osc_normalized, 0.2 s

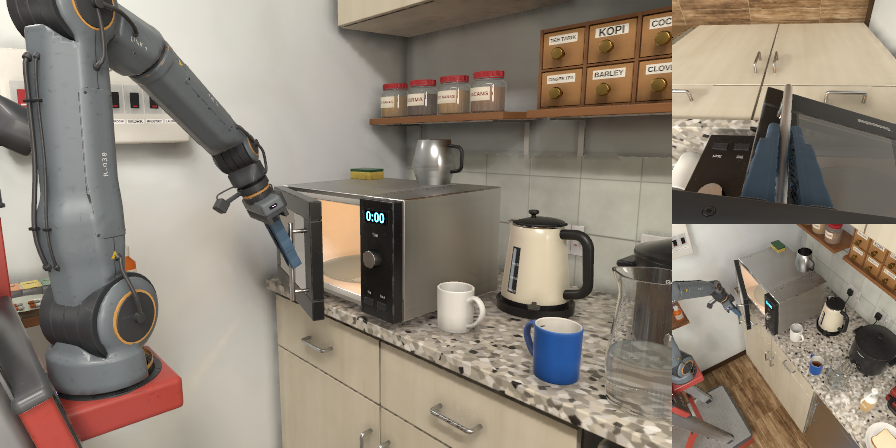R 488 157 154, 43 -7 -90, 16 99 0, 12. Camera -105 -777 432, 60 78 -18, 79 -61 -2

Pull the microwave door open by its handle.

[-0.233, 0.132, 0.000, -0.002, -0.002, -0.124, 1.00]
